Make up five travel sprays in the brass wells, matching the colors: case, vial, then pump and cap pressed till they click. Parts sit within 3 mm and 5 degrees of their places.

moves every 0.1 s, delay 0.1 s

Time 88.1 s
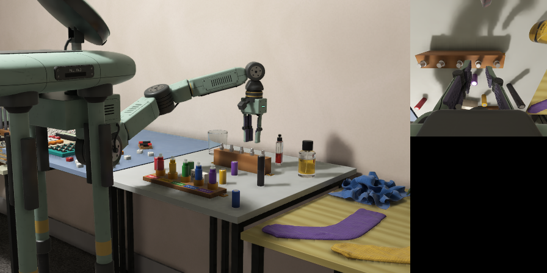C511 R547595733499600499575500434030e461557720

R500505500
hold
hold
hold
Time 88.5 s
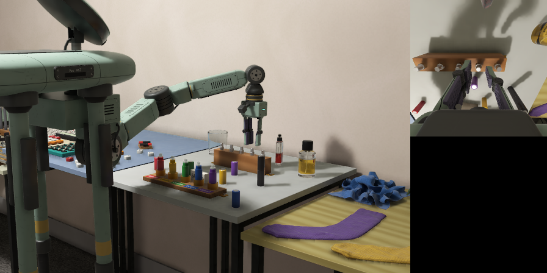C511 R547597734500600500575500434030e460559721

hold
R500507500
R500513500
R500516500
R500514500
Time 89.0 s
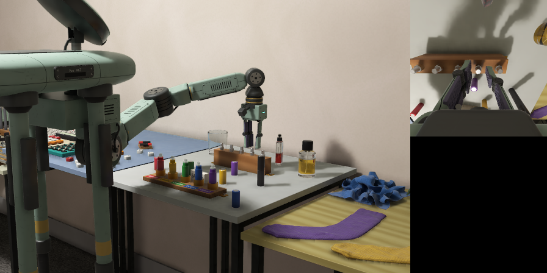C511 R547600734500600500575500434030e460560722

R499508500
hold
hold
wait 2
R500500500500500500470
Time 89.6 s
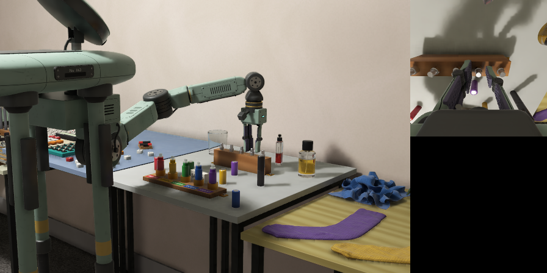C511 R547603734500600500575500434030e459562723

hold
hold
hold
hold
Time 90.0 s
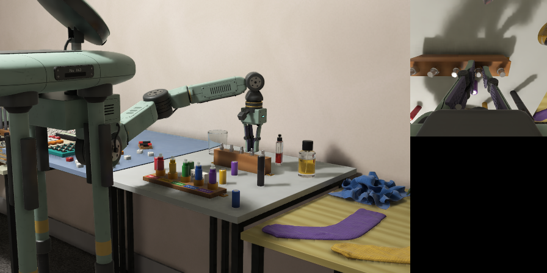C511 R547603734500600500575500434012e459562723

hold
hold
hold
R500495500
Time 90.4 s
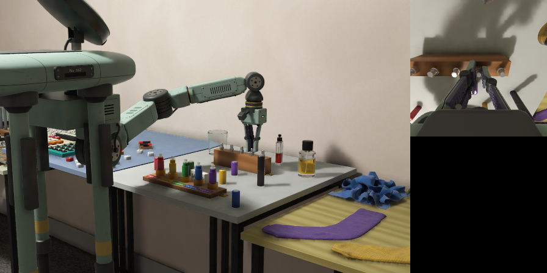C511 R547603734500600500575500434011e459562723

R500486500
R500475500
R500465500
R498463495
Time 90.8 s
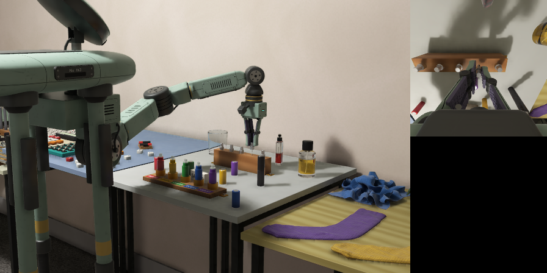C511 R547596734500600500575500434011e460559721

R494470488
R487479477
R481484465
R477487457
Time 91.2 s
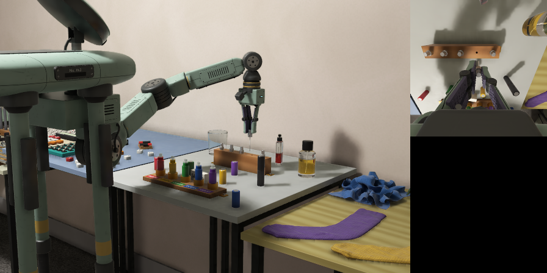C511 R543584726500600501575500434011e459552719

R475489454
R475491454
R475492453
R474492453
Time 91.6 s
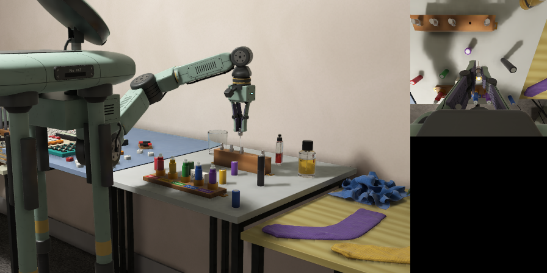C511 R533579707501600501575500434011e449548722

R474493453
R475494453
R475494452e492488496
R475495454e493487495
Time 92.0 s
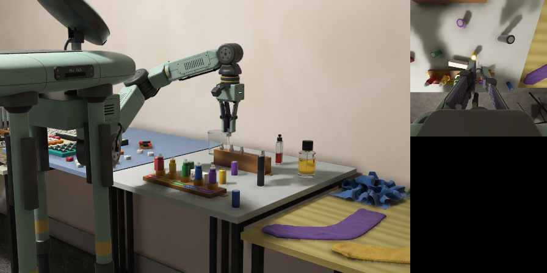C511 R522576686501600501575500434011e444545721

R474497452
R477501457
R482506466e507505501
R488510477e511514505
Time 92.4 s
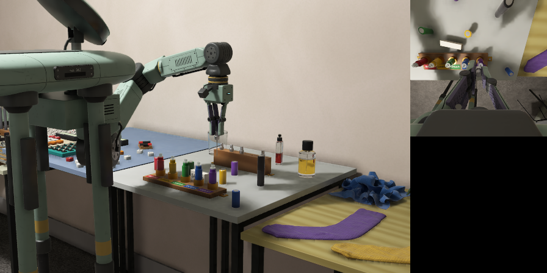C511 R512575668500600501575500434011e442539719

R495512490e508513505
R499510498
hold
hold
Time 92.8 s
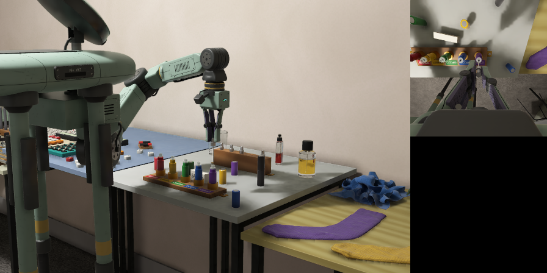C511 R509580664500600500575500434011e445544721

hold
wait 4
R500506499
R500512499
R500520499
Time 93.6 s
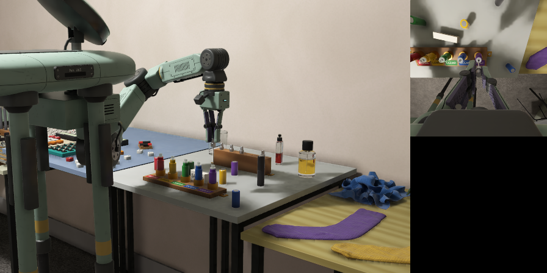C511 R510580663500600500575500434011e445544721

R500524500
R500526500
R500524500
R500518500
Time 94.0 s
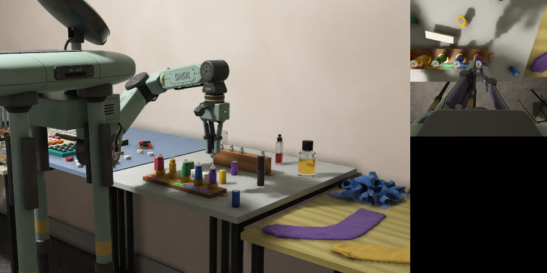C511 R510590663500600500575500434011e445549723

R500512501
R499506500
hold
hold
